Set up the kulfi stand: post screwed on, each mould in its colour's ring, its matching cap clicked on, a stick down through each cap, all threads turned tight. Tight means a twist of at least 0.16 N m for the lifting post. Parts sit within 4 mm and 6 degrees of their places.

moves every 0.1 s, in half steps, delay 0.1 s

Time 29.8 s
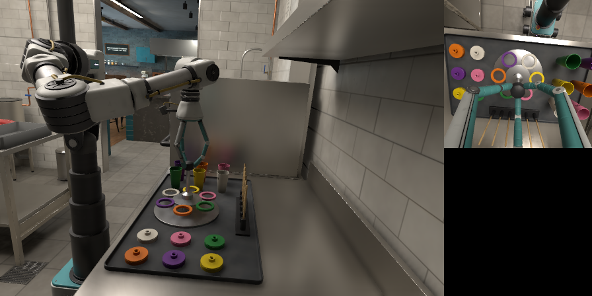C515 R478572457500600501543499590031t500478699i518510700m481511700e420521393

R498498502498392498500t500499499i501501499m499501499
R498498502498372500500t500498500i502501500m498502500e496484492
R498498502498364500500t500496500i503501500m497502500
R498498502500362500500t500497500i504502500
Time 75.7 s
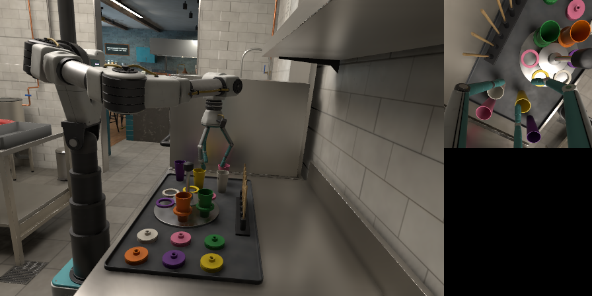C515 R492581491500600500400500506070t500459699i536520700m464521700e443514417

R402510606
R402510606e523514545
R404510603
R409510597
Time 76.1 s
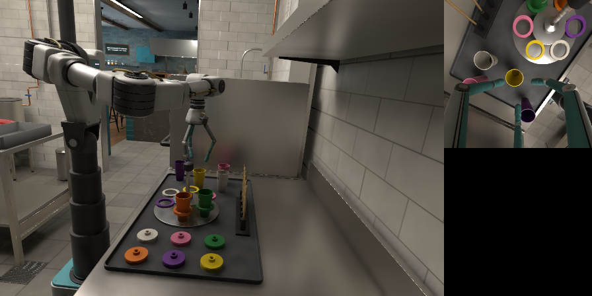C515 R476584508501600500400501506070t500459699i536520700m464521700e447516425

R417508589
R432506572
R447504557
R466502534
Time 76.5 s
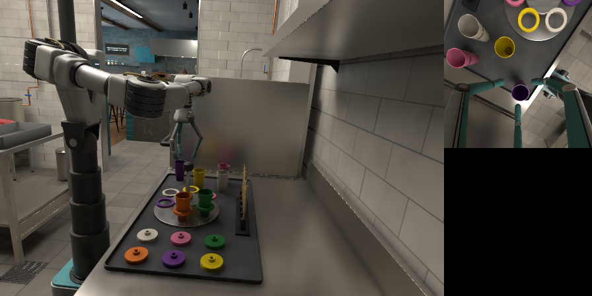C515 R463585521500600500400500506070t500459699i536520700m464521700e451519434

hold
hold
hold
hold
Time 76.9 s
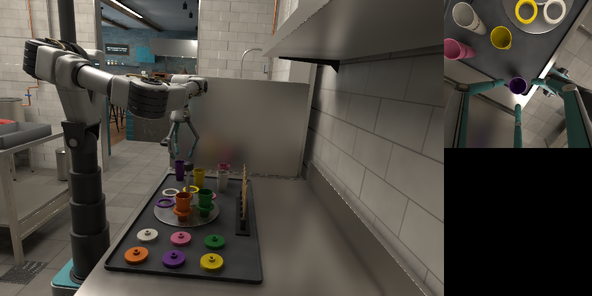C515 R461585523500600500400500506070t500459699i536520700m464521700e451519435

R498524504t500502501i497499500m503499500
R500546504t500505501i495498500m504498500
R498556502t500505500i495498500m504497500
R500546502t500506500i495497500m504497500
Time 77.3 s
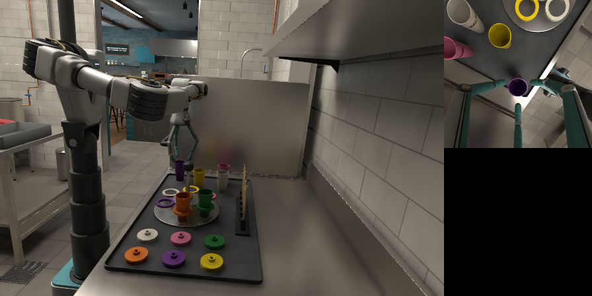C515 R462591523500600500400500506061t500463700i532519700m467519700e450522435

R498528502t500506500i495497500m504497500
Rt500505500i495497500m505498500
Rt500506500i495497500m505498500
Rt500506500i495497500m505498500
